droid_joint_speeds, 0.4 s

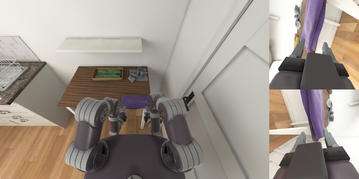R joints -13 67 54 89 0 -98 -85, 417 -105 16, 90 21 -37, 38 0 92, 63. L joints -16 49 83 67 0 -86 -84, 416 89 19, 89 -25 -38, -39 0 -92, 63. Torso joints 816. Base. Head 0 52. Camera 17 0 845, 61 0 -79, 0 -100 0

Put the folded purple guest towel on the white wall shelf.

[0.05, 0.03, -0.09, -0.09, -0.04, 0.14, -0.02, 0.33, 0.00, 0.08, -0.11, -0.10, -0.01, 0.13, 0.00, 0.33, 0.000, 0.000, 0.000, 0.000, 0.00, 0.00]
